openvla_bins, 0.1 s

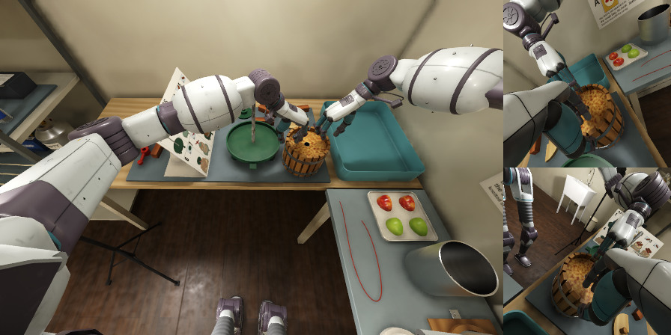R 311 -135 756, 0 56 83, -99 14 -9, 34, tips 21 30 153, 30 85 155, 6 86 154. L 149 -112 743, -1 56 83, -99 13 -9, 34, tips 21 -30 153, 30 -85 155, 6 -85 154. Base. Head 6 56. Camera 733, 0 -56 -83

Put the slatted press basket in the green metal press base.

128 132 133 128 128 128 73 128 128 128 128 128 128 128 128 128 128 131 133 128 128 128 74 128 128 128 128 128 128 128 128 128 128 128 128 128 128
